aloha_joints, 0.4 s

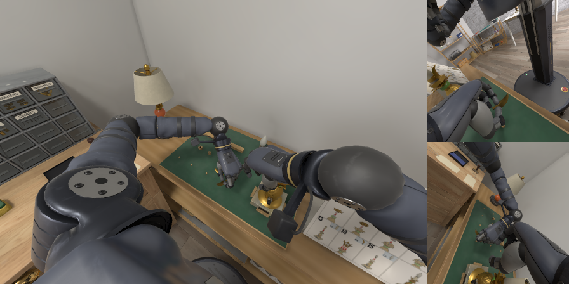R joints 70 11 -61 129 60 -89 24, 339 94 272, 19 4 -98, 21 97 8, 16, tips 15 25 125, 15 68 126, 6 44 74, -10 40 66, -21 39 59. L joints 54 61 -69 106 113 -77 -72, 373 208 83, -16 -3 -99, 36 93 -9, 0, tips 18 -36 106, 19 -56 107, 7 -44 68, -10 -42 60, -22 -41 54. Torso joints 659. Base. Camera 113 51 613, 55 44 -71, 63 -78 0
[0.945, 1.056, -1.202, 1.856, 1.979, -1.349, -1.262, 0.00, 0.018, -0.036, 0.106, 0.019, -0.056, 0.107, 0.007, -0.044, 0.068, -0.010, -0.042, 0.060, -0.022, -0.041, 0.054, 1.228, 0.193, -1.072, 2.258, 1.040, -1.555, 0.425, 0.16, 0.015, 0.025, 0.125, 0.015, 0.068, 0.126, 0.006, 0.044, 0.074, -0.010, 0.040, 0.066, -0.021, 0.039, 0.059, 0.659, 0.000, 0.000, 0.000]

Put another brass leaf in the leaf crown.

[0.920, 1.088, -1.168, 1.853, 2.063, -1.244, -1.043, 0.00, 0.018, -0.037, 0.105, 0.019, -0.055, 0.107, 0.006, -0.044, 0.067, -0.010, -0.042, 0.060, -0.021, -0.040, 0.054, 1.228, 0.193, -1.072, 2.258, 1.041, -1.555, 0.425, 0.16, 0.015, 0.025, 0.125, 0.015, 0.068, 0.126, 0.006, 0.044, 0.074, -0.010, 0.040, 0.067, -0.021, 0.039, 0.059, 0.659, 0.000, 0.000, 0.000]
